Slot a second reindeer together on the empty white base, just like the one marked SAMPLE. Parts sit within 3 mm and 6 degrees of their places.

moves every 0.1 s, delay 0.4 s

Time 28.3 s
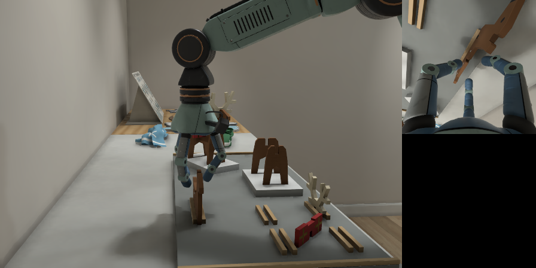C511 R498557433500600500400500492047t500477646i530517646m469518646e579469416

R503513497500499500500
R502515497
R501514499
R500512500
R500509500
R500504500
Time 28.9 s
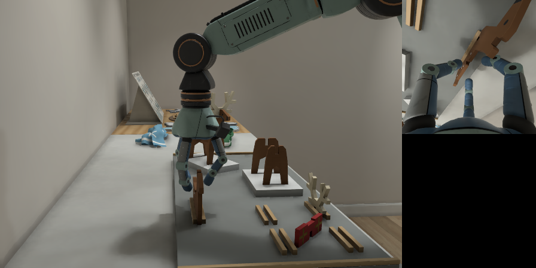C511 R498559433500600500400500492047t500477646i530517646m469518646e579469416

hold
hold
Rt500504501i497498501m503499501
hold
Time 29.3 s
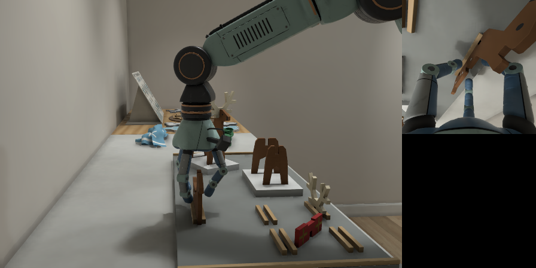C511 R499565433500600500400500492047t500477646i530517646m469518646e578471416

Rt500504501
Rt500504501i497498501m504498501
Rt500504500i496498500m504497500
Rt500504501i496498500m504497500
Rt500505500i495497499m505497499
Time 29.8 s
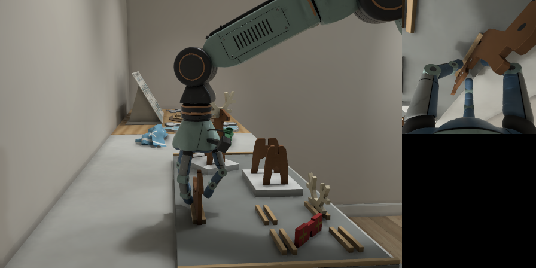C511 R499565433500600500400500492043t500480647i529516647m471517647e578471416

Rt500505500i495497500m505497500
Rt500507498i495497499m505497499
Rt500505499i496498500m505497500
Rt500503499m503498499
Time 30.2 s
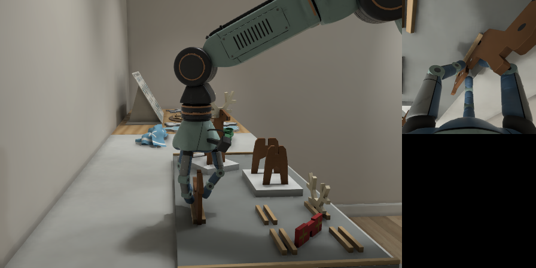C511 R499565433500600500400500492034t500484648i525514648m475515648e578471416

Rt500504499i496498499m503498499
Rt500505498i495497498m504497498
R500497500t500506497i495496498m505497498
R500493500t500506497i496495498m505496498
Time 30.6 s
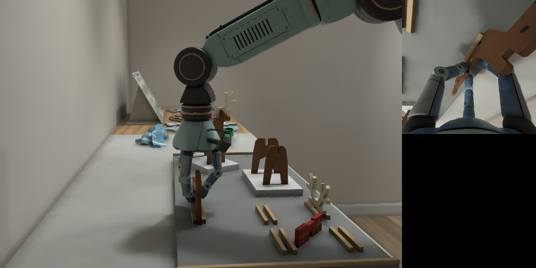C511 R499565433500600500400500492022t500490647i520512647m480512647e578471416

R500486500i498494498m504495498
R500482500i500494498m501495498
R500482500
R500485500
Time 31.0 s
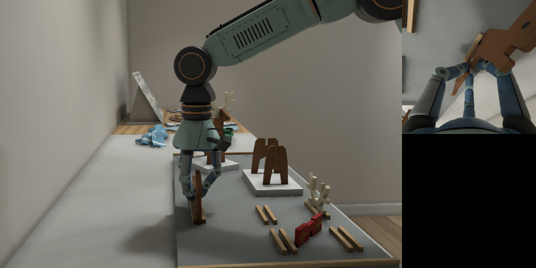C511 R499564433500600500400500492016t500492647i517511646m483511646e578471416

R500491500
R500497500
hold
hold
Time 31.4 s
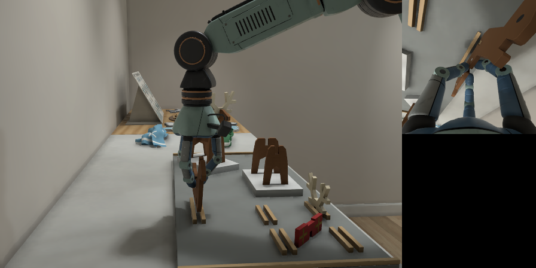C511 R499557433500600500400500492016t500492647i517510646m484510645e580468416

R505491505
R511482511
R522479522499501499500
R532479531499501498500
R537481536499500498500
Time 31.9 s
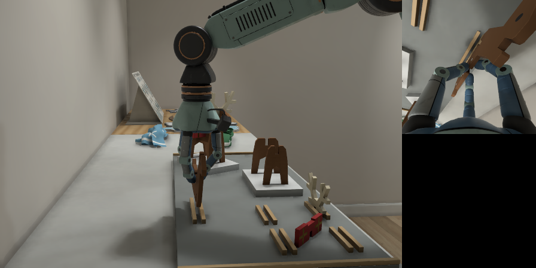C511 R499555433500600500400500492016t500492647i517510646m484510645e580468416

R538482536499500498500
R538483536499500497500
R537484536
R538483537500501498500
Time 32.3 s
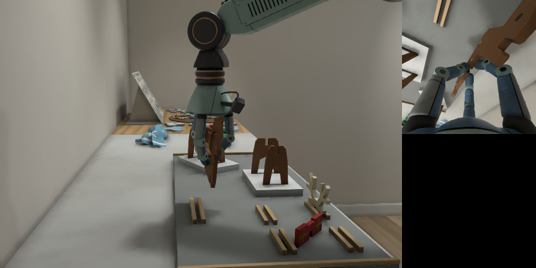C511 R507547441501600499400501492016t500492647i517510646m484510645e587460419

R538483536499501497500
R535486534
R531491531500500498500
R524499524500500498500
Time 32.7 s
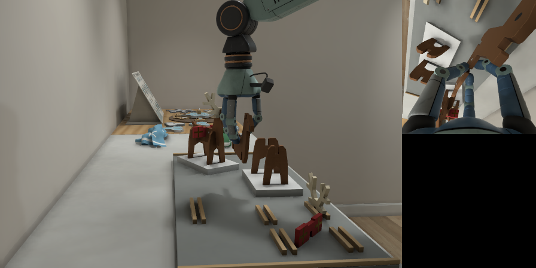C511 R522540455503600498400503492016t500492647i517510646m484510645e597452423

R516506515
R507505508
R502502503
hold
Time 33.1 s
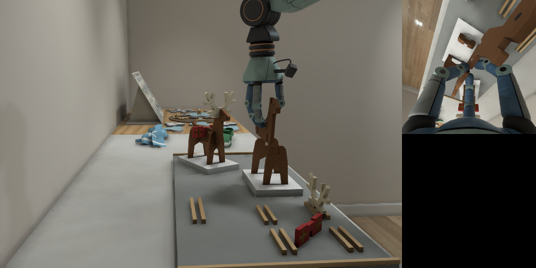C511 R539534473506600496400506493016t500492647i517510646m484510645e605447427

R500500499
hold
hold
hold
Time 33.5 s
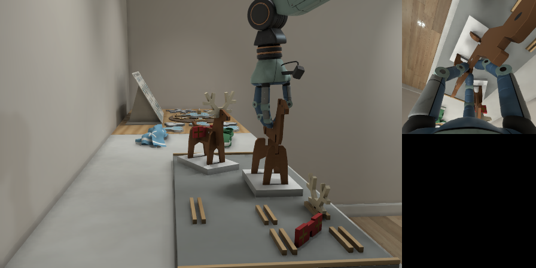C511 R544535477507600496400507493016t500492647i517510646m484510645e606447429

R499502500499500499500
R499504500499500498500
R499507500
R500509500
R500511500
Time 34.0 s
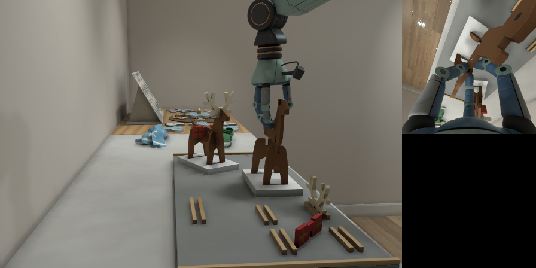C511 R544535477507600496400507493016t500492647i517510646m484510645e606447429

R500512500
R500512500
R500512500
R500513500
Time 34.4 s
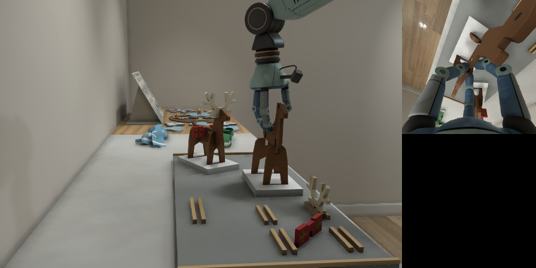C511 R543538477509600496401509493016t500492647i517510646m484510645e604449430

R500513500
R500509500
hold
hold
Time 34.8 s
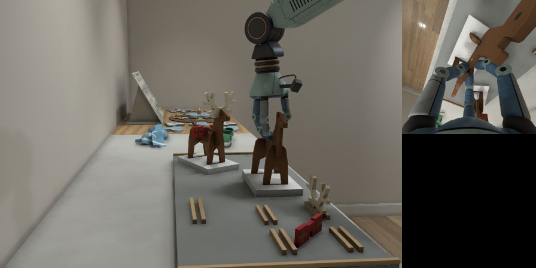C511 R543543477509600496401509493016t500492647i517510646m484510645e603450431

hold
hold
Rt500496499i503502499m497502499
hold
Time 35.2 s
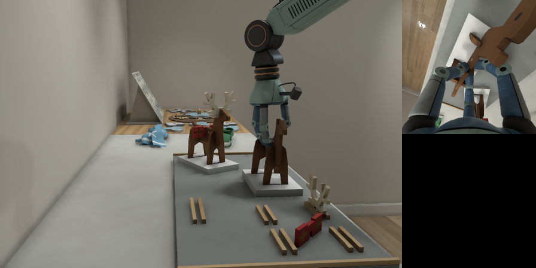C511 R543547477509600496401508493015t500492647i517510645m484510645e602451431

Rt500496499
Rt500496499i504502499m496502499
Rt500496499i505503501m495503501
Rt500494501i505503502m494502502
Rt500493502i503502502m497501502
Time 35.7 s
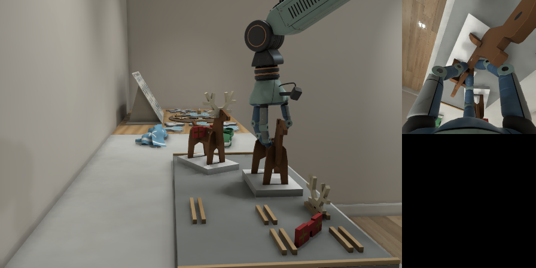C511 R543547477509600496401508493021t500488646i519511645m482512644e602451431

Rt500495501m498500501
R500500500499500500500m498500501
Rm498500501
hold
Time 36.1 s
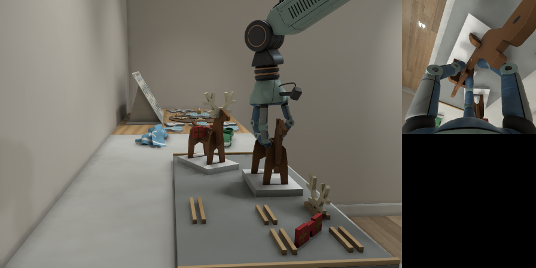C511 R543547477509600496401508493032t500483646i524514646m477514645e602451431

Rm499501501
R500499500t500490500i503501500m498502500
R500489500t500478500i513507500m486509500
R500476500500501500500t500479500i513508500
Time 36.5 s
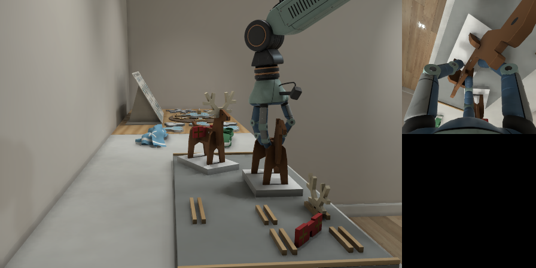C511 R543547477509599495401508493036t500479646i525514646m475514646e602451431

R500461500501504500500m490506500
R500451498501507501500
R501452486501509501500
R503459473500509501500
R504476459500509501500
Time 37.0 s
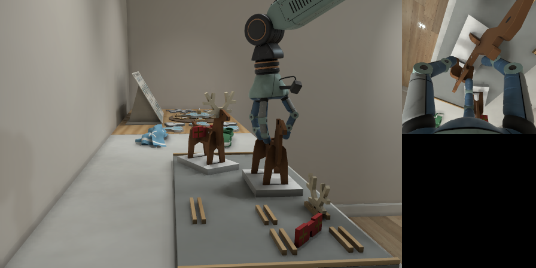C511 R543542477509599495401508493062t500461647i533519646m466520647e603450431

R505493449501509501500
R505505446501509501500
R505511446500509501500
R505515447500509501500
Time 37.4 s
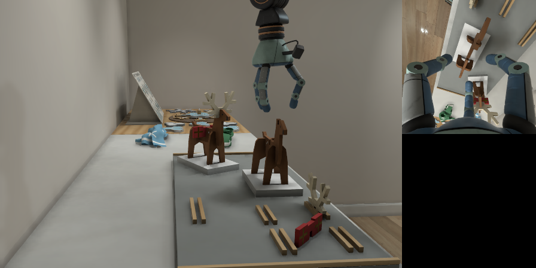C511 R544524473507600496400507504071t500456646i538522646m462522647e610443424

R505516448501509501500
R505516448501509501500
R505517448500509501500
R505521450500509501500
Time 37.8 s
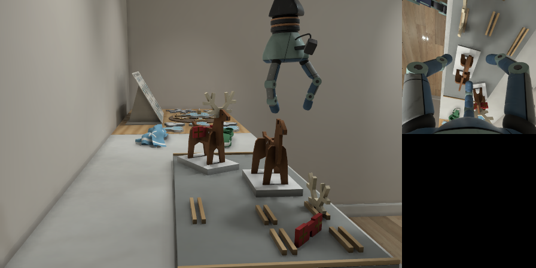C511 R546523448504600496402505519072t500456646i538522646m462522647e618437413

R504526453500509501500
R503534459500509501500
R503541468500509501500
R502545480500509501500
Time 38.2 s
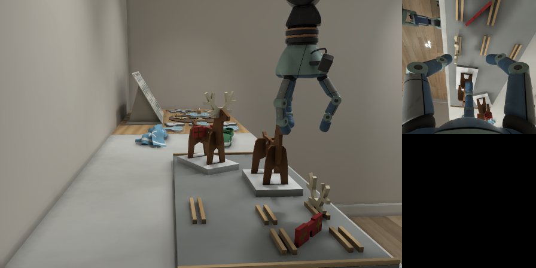C511 R548529428503600498405503531072t500456646i538522646m462522647e625434406

R501544490500508501500
R501537497500506501500
R501527500500504501500
R500514500
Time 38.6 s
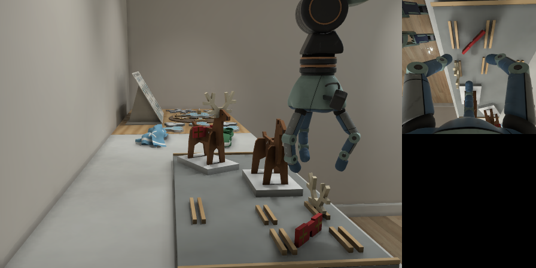C511 R550544408501600499411501546072t500456646i538522646m462522647e622435403

R500504500
hold
hold
Rt500507500i503501500m505497500
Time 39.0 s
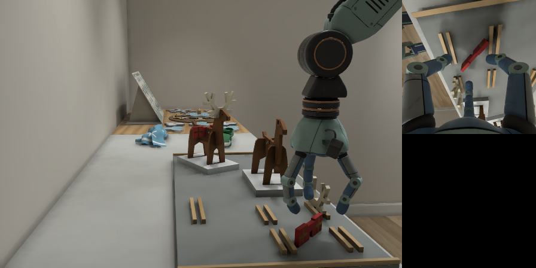C511 R551559405501600500416501554072t500456646i538522646m462522647e614438403

Rt500505501
Rt500505501m505497500
Rt500505501m505497500
Rt500506501m505497500
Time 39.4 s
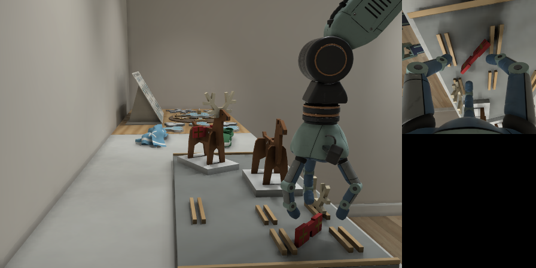C511 R551562405500600500416500555072t500456646i538522646m462522647e613439403

Rt500507500m505497500
Rt500508500
Rt500508499
Rt500508499
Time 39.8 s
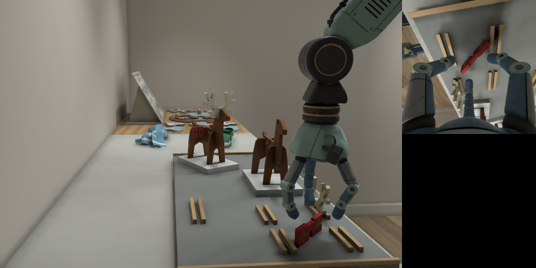C511 R551562405500600500416500555064t500464648i540523646m468519647e613439403

hold
hold
hold
R499507500501501500500
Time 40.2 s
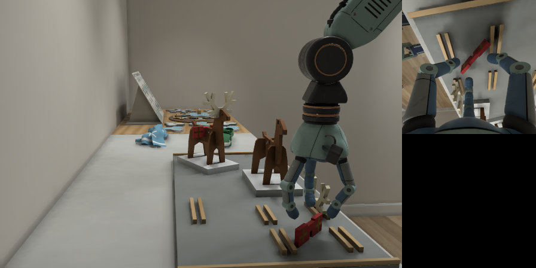C511 R551562405500600500416500554055t500473647i540523646m472516647e613439403

R499513501
R499514501
R500512500
R500509500
R500506500
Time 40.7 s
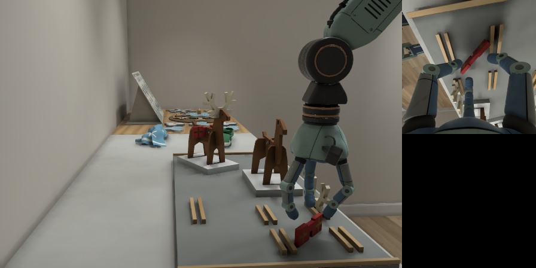C511 R551563405500600500417500555052t500477647i540523646m472516647e612439403

R500503500
hold
hold
Rt500504501i495497500m503498501
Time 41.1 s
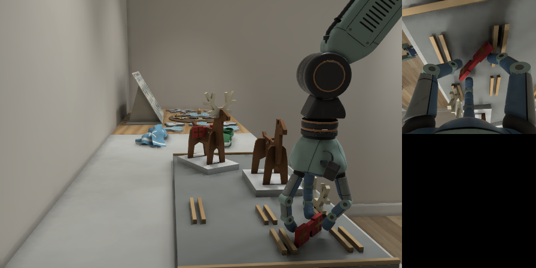C511 R550568405500600501417500555052t500477647i540523646m472516647e609441403

hold
Rt500504501m503498501
Rt500504501i495498501m505497500
Rt500504500i496498500m505497499
Rt500505500i495498500m505497499
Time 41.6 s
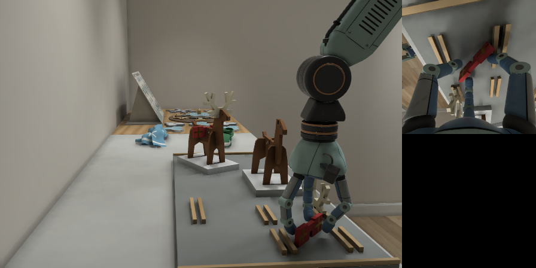C511 R550569405500600501417500555051t500478647i540523646m473516647e608441403

Rt500506499i495497500m504497499
Rt500506499
Rt500506499
Rm501500500
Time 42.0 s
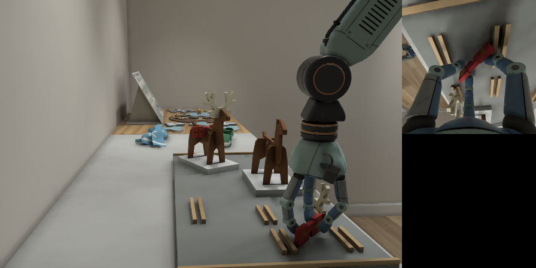C511 R550569405500600501417500555039t500483648i534520647m478513648e608441403

hold
Rt500503499
Rt500504498m501499500
R500497500t500504497i500499500m502498499
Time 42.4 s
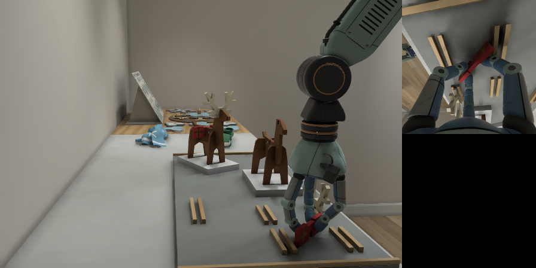C511 R550569405500600501417500555028t500490647i529517647m481511647e608441403

R500493500t500504497m502497499
R500487500t500503497i500498499m502496498
R500482500t500502498m502495498
R500482500t500501499i500497499m502494498
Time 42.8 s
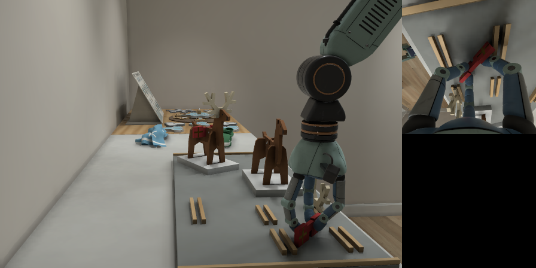C511 R550569405500600501417500555027t500492647i529517647m481512647e608441403

R500486500t500501501m501494499
R500492500
hold
hold
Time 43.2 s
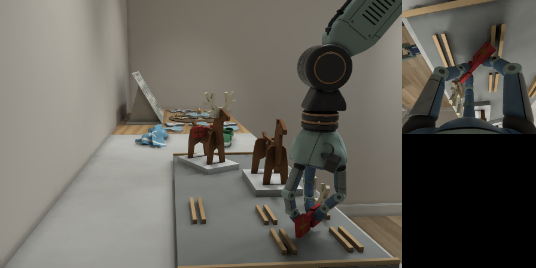C511 R550564405500600501417500555026t500492645i529517646m482511646e612439403

hold
R500490501500493500500
R500478503500486500500
R499466510500478500500
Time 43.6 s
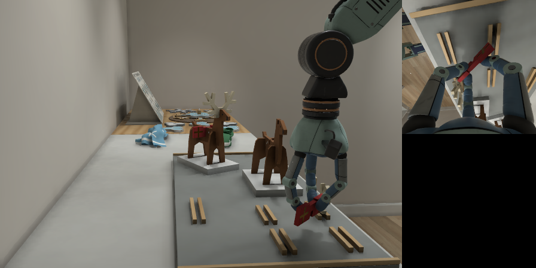C511 R550559405500600501417500555026t500490648i529516646m482508646e615438403

R497460517500471499500
R496461526500468499500
R495466533500468499500
R494472539500469499500
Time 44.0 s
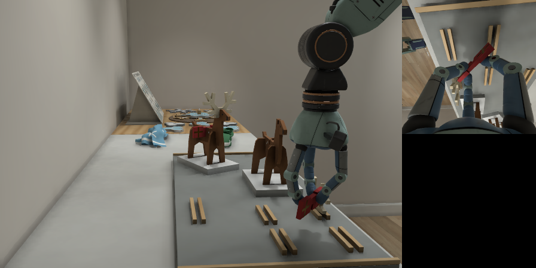C511 R550555406500600501411499546026t500490648i529516646m482508646e618437403

R494476543500468499500
R494480544501468500500
R493481545501468500500
R493482545501468499500
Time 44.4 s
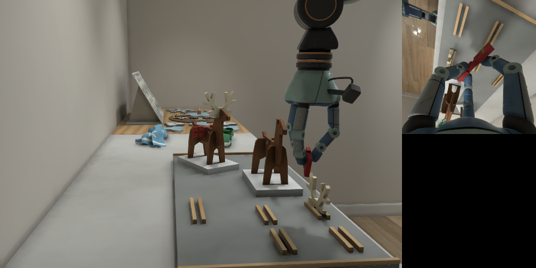C511 R549538416500600500400500503026t500490648i529516646m482508646e624434404

R493482545500468499500
R494483545500468500500
R494484547501467500500
R494488546501468500500
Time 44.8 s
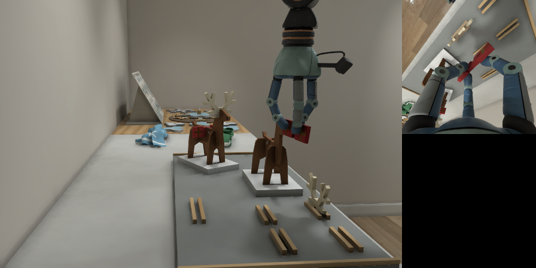C511 R546529436500600500410499456026t500490648i529516646m482508646e622435408

R493493547501468500500
R494507543501468500500
R495522537500469500500
R497533523500470500500
